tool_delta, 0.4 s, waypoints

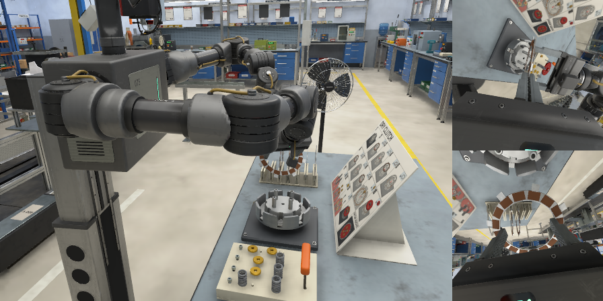R 162 377 948, -10 71 70, -99 1 -14, 88. L 156 333 1002, 10 71 -70, 10 -71 -70, 3. Base. Camera 575, -1 36 93, 100 2 0

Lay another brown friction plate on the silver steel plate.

R500500500500500500503 L500500499500500500511 B500500500
